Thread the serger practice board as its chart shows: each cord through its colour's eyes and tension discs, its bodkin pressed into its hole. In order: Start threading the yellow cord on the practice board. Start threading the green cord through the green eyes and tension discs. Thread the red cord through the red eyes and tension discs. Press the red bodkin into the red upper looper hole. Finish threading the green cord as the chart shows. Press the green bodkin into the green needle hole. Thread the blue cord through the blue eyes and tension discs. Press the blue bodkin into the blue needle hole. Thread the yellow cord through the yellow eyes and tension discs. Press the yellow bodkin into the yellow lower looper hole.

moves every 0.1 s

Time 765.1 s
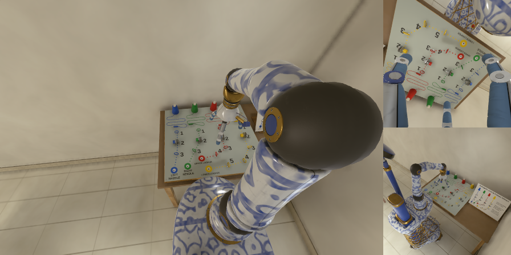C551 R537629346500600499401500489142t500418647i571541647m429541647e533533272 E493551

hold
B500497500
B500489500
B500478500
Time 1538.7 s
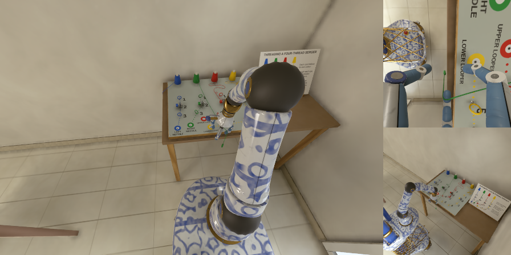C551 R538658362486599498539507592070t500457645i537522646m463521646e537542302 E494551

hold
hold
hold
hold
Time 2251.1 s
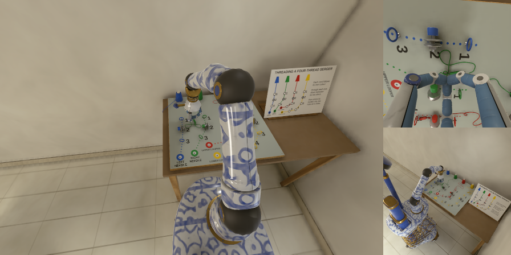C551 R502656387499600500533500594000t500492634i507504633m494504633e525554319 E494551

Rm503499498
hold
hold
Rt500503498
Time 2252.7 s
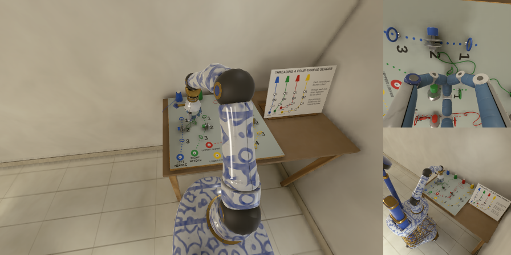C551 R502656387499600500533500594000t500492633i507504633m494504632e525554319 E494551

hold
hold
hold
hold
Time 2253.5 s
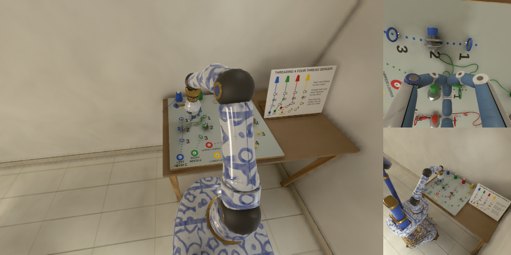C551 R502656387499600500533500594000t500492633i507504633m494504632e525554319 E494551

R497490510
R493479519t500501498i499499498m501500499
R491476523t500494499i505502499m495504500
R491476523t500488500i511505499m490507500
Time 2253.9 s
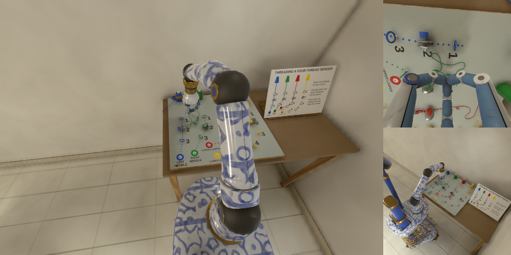C551 R499647395499600500533500594004t500489633i509505632m492505632e524557322 E494551

R492477523i511506500m489507500
R492478521t500493500i507504501m492504501
R495487512t500498499m497502500
R499496504
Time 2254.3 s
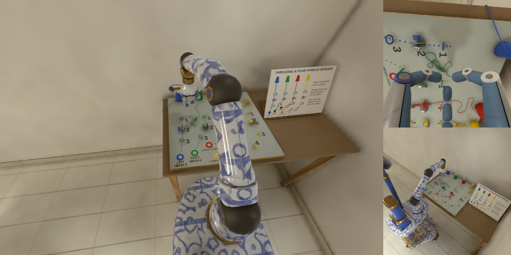C551 R496640402499600500533500594024t500480633i517509633m483511632e522562326 E494551

Rt500501500m500499500
R500500500i499500499m501499500
hold
Ri499500500
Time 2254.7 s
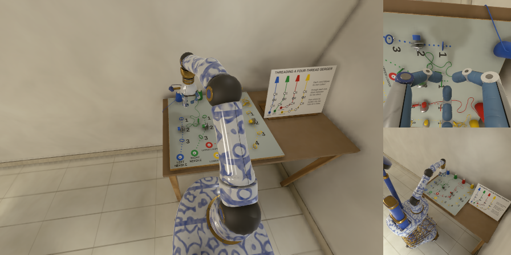C551 R496640402499600500534500594022t500481633i517509632m484510632e522562326 E494551

Rt500501500i499500500m501499500
hold
hold
hold
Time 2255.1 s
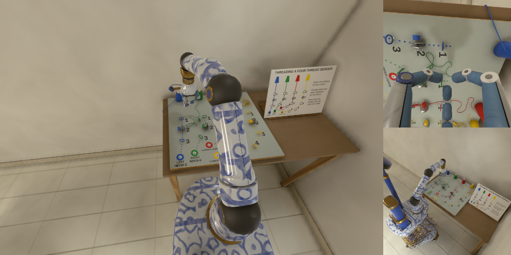C551 R496640402499600500534500594020t500482633i516509632m484509632e522562326 E494551

hold
hold
hold
hold
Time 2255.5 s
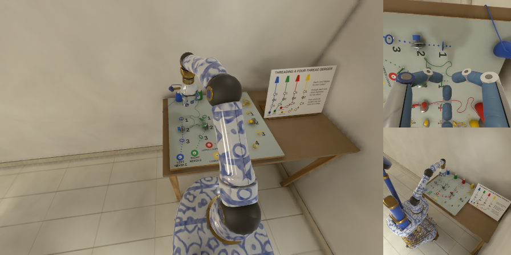C551 R496640402499600500534500594020t500482633i516509632m485509632e522562326 E494551

hold
hold
hold
R501505496500493500500
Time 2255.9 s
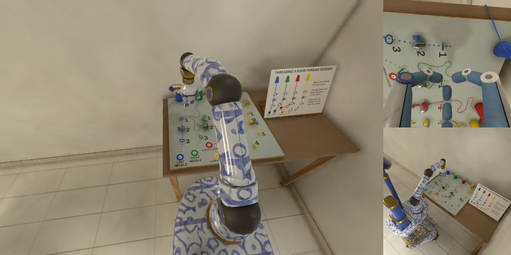C551 R496640402499600500532500595020t500482633i516509632m485509632e522562326 E494551

R501511491500487500500
R502513488500484500500
R501514488500483500500
R501516488500483500500
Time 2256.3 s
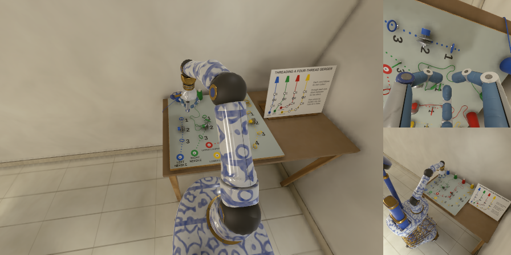C551 R497647397499600500508500600020t500482633i516509632m484509632e524560324 E494551

R502516489500483500500
R502516488500483500500
R501518488500483500500
R501520488500483500500
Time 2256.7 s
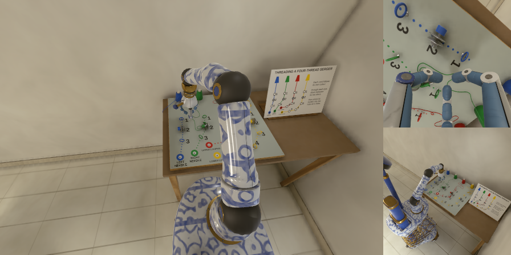C551 R497654392499600500482500598020t500482633i516509632m484509632e526558323 E494551

R501521489500484500500
R501521491500488500500
R501520494500492500500
R501512497500495500500
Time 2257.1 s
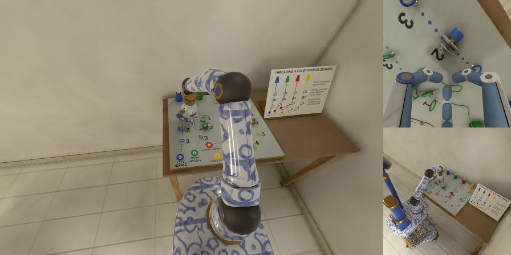C551 R498663388500600499466500594020t500482633i516509632m484509632e527559324 E494551

hold
hold
hold
hold
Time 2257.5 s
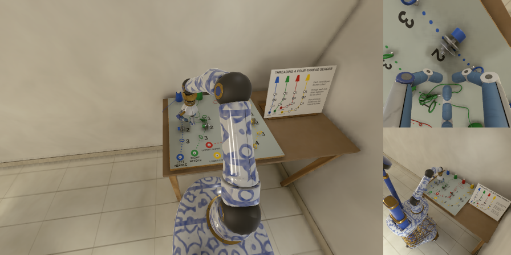C551 R498663388500600500465500594020t500482633i516509632m484509632e527560325 E494551

hold
hold
hold
hold
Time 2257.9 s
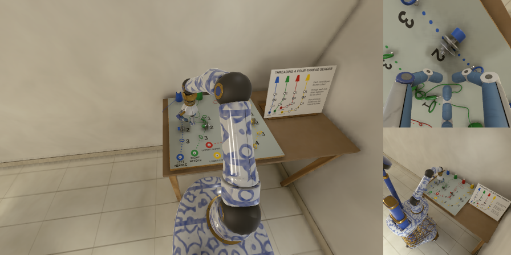C551 R498663388500600500465500594020t500482633i516509632m484509632e527560325 E494551

hold
hold
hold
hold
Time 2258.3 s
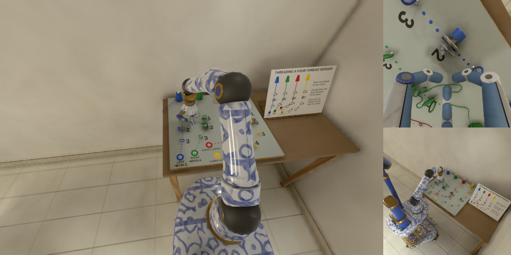C551 R498663388500600500465500594020t500482633i516509632m484509632e527560325 E494551

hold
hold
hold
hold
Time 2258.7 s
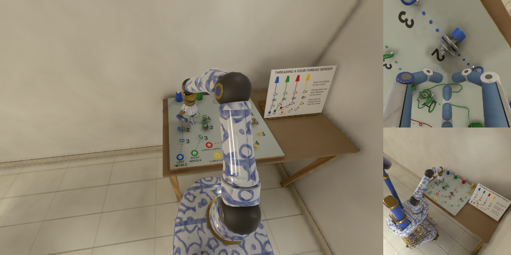C551 R498663388500600500465500594020t500482633i516509632m484509632e527560325 E494551

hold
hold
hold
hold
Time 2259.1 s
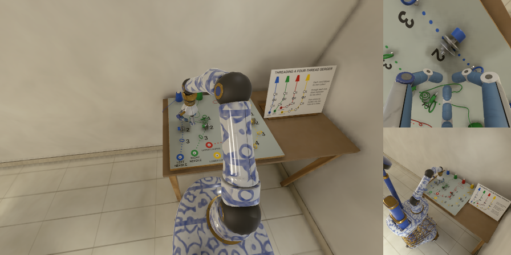C551 R498663388500600500465500594020t500482633i516509632m484509632e527560325 E494551

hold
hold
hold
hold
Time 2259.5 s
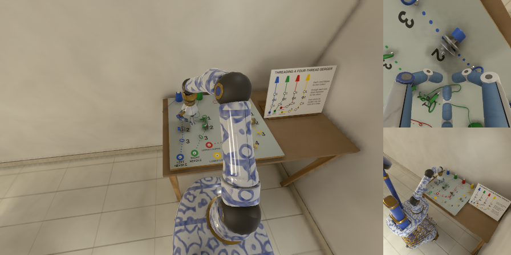C551 R498663388500600500465500594020t500482633i516509632m484509632e527560325 E494551

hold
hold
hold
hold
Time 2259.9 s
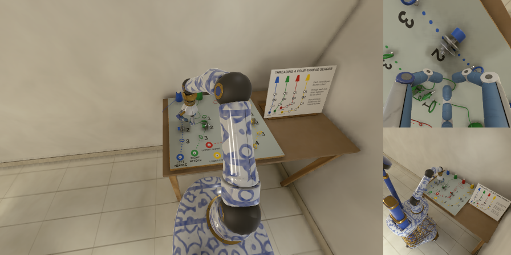C551 R498663388500600500465500594020t500482633i516509632m484509632e527560325 E494551

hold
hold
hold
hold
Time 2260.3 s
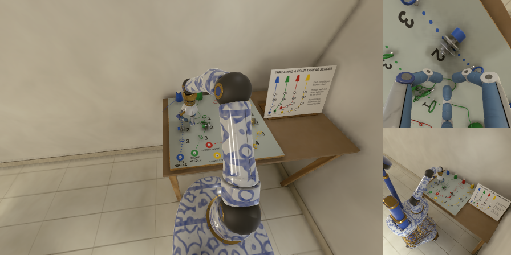C551 R498663388500600500465500594020t500482633i516509632m484509632e527560325 E494551

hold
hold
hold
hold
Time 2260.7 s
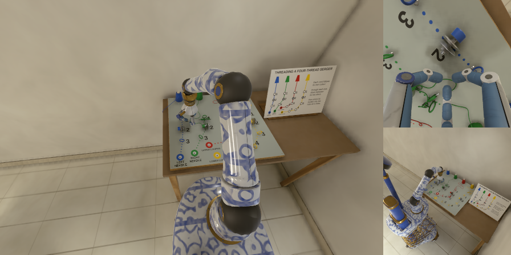C551 R498663388500600500465500594020t500482633i516509632m484509632e527560325 E494551

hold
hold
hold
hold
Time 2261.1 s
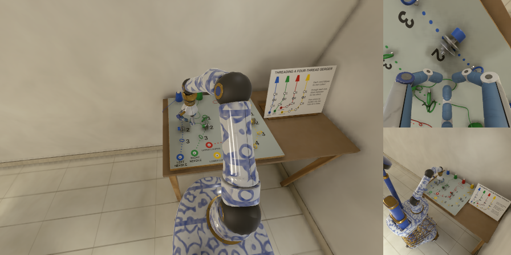C551 R498663388500600500465500594020t500482633i516509632m484509632e527560325 E494551

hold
R501500500500501500500
R505497501500506500500
R510495502500512500500
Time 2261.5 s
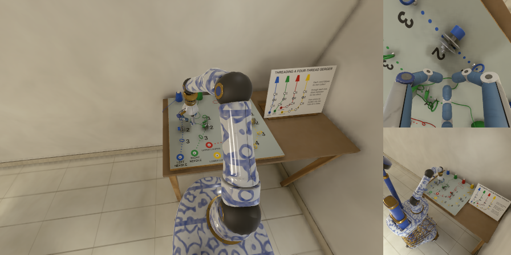C551 R499663388500600500471500596020t500482633i516509632m484509632e527559324 E494551

R512494502500515500500
R513495502500515500500
R513495502500515500500
R513496503500515500500
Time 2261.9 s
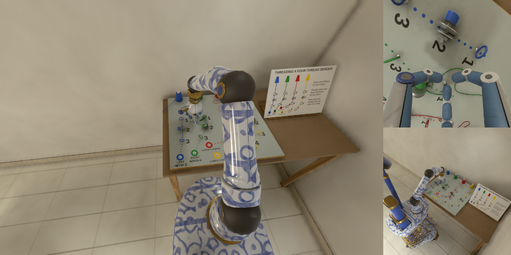C551 R505660389499600500494500600020t500482633i516509632m484509632e528558323 E494551

R513498503500515500500
R513501503500515500500
R511506502500512500500
R507510501499509500500
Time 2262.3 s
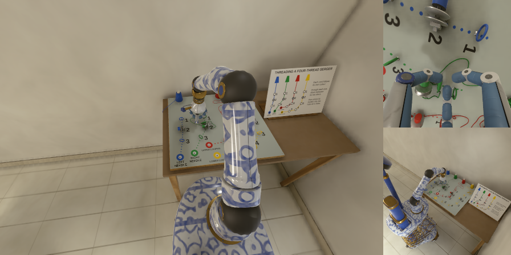C551 R510662390499600500514500599020t500482633i516509632m484509632e529558323 E494551

R504508501500505500500
hold
hold
hold
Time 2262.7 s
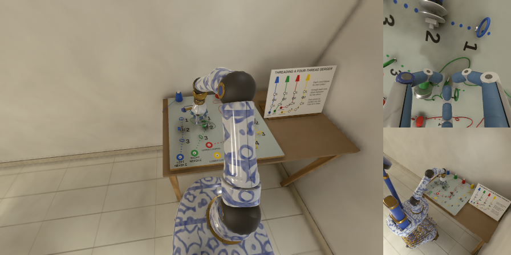C551 R510663391499600500517500599020t500482633i516509632m484509632e529558324 E494551

hold
hold
hold
hold
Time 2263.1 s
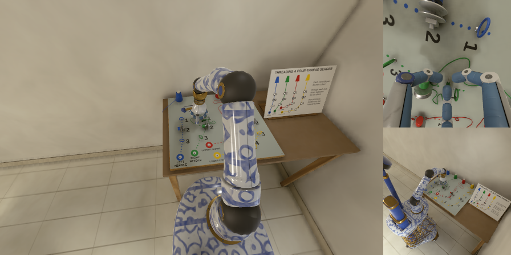C551 R510663391499600500517500599020t500482633i516509632m484509632e529558324 E494551

hold
hold
R500504498
R499509496
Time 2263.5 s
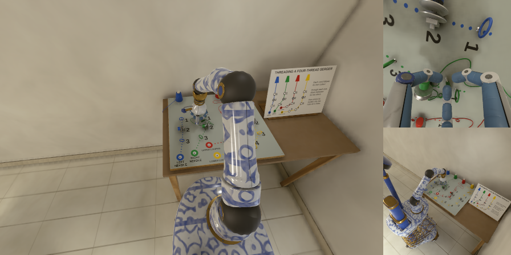C551 R510665390499600500517500599020t500482633i516509632m484509632e529558324 E494551

R498512495
R498513495e502504504
R499513496
R499511498
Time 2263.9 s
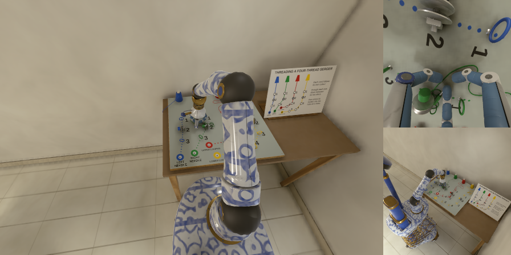C551 R510670388499600500516500599020t500482633i516509632m484509632e529560325 E494551

R499508499
R500506499
hold
Rm500500501
